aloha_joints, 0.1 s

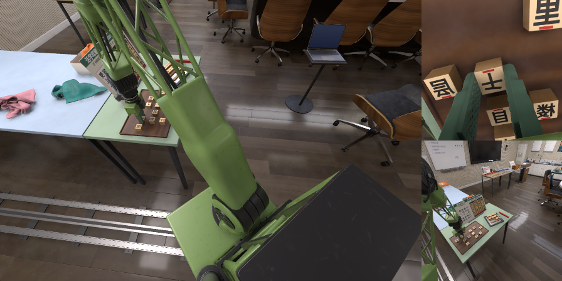R joints -10 35 125 0 20 136, 684 114 21, 0 0 -100, 81 -59 0, 27. Torso joints 539. Base. Camera 0 154 669, 47 -33 -82, -57 -82 0
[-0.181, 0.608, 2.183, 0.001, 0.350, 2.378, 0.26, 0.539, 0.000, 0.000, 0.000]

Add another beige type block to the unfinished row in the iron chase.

[-0.175, 0.577, 2.166, 0.001, 0.399, 2.354, 0.20, 0.539, 0.000, 0.000, 0.000]
